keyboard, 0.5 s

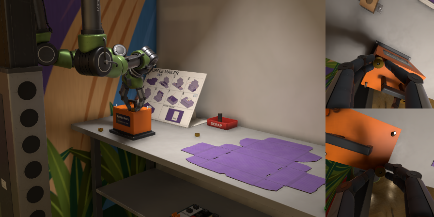R -127 339 1515, 1 100 1, 92 -1 -38, 22, tips 0 -21 145, 12 19 147, -12 18 147. L -154 340 1662, -1 100 0, 91 1 -42, 22, tips 0 20 145, 12 -19 147, -12 -20 146. Base. Camera 1285, 0 22 98, 100 -1 0

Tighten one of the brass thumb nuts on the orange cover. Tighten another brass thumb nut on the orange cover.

R> a1 q13 x22 thumb 0 13 -5 index 0 -10 -4 middle 0 -10 -4 L> q13 x21 thumb 0 -14 -6 index 0 10 -4 middle 0 10 -3
